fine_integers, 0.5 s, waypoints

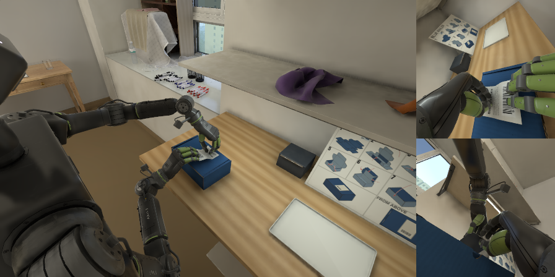R 470 53 981, 95 -18 -24, 24 -3 97, 6, tips 15 37 123, 21 58 125, 4 58 125, -12 57 121, -28 56 109. L 549 44 961, 1 -1 -100, -42 91 -2, 4, tips 15 -37 124, 21 -56 125, 4 -56 125, -13 -57 122, -28 -59 109. Base. Camera 102 -405 1518, 55 56 -61, 72 -70 1
47032,5334,98112,14728,12427,9517,623,1544,3678,12349,2127,5765,12533,370,5837,12453,-1190,5663,12054,-2785,5611,10939,54875,4434,96138,-6794,30636,-236,375,1525,-3699,12394,2101,-5571,12523,413,-5577,12492,-1292,-5670,12171,-2759,-5937,10906,0,0,0

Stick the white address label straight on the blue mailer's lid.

45767,5461,98002,14738,12434,9515,1859,1447,2726,12400,2122,6172,12543,374,6057,12533,-1290,6152,12124,-2782,6355,10938,54813,4588,95588,-6807,30670,-132,471,1463,-3744,12376,2109,-5622,12570,412,-5684,12592,-1293,-5665,12174,-2705,-5968,10871,4,8,0
